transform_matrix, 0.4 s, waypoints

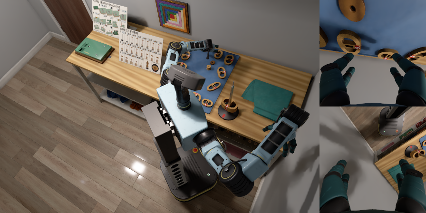R 331 -338 492, 0 0 -100, 0 100 0, 112, tips 19 -66 131, 19 66 131, -19 66 131, -19 -66 131. L 559 613 77, 38 45 -81, -78 63 -1, 84, tips 19 50 131, 19 -50 131, -19 -51 131, -19 50 131. Base. Camera -149 -549 1504, 8 52 -85, 90 -40 -16
right matrix: -1.000 -0.001 -0.002 0.331 -0.001 1.000 -0.002 -0.338 0.002 -0.002 -1.000 0.492; gripper: 0.112; thumb: 0.019 -0.066 0.131; index: 0.019 0.066 0.131; middle: -0.019 0.066 0.131; ring: -0.019 -0.066 0.131
left matrix: -0.506 -0.776 0.376 0.559 -0.630 0.631 0.453 0.613 -0.588 -0.008 -0.808 0.077; gripper: 0.084; thumb: 0.019 0.050 0.131; index: 0.019 -0.050 0.131; middle: -0.019 -0.051 0.131; ring: -0.019 0.050 0.131
base: 0.000 0.000 0.000

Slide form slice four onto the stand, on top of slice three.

right matrix: -1.000 -0.001 -0.001 0.333 -0.001 1.000 0.002 -0.343 0.001 0.002 -1.000 0.491
left matrix: -0.507 -0.777 0.374 0.560 -0.629 0.630 0.455 0.610 -0.589 -0.005 -0.808 0.079; gripper: 0.085; middle: -0.019 -0.052 0.131
base: 0.014 -0.021 -0.150
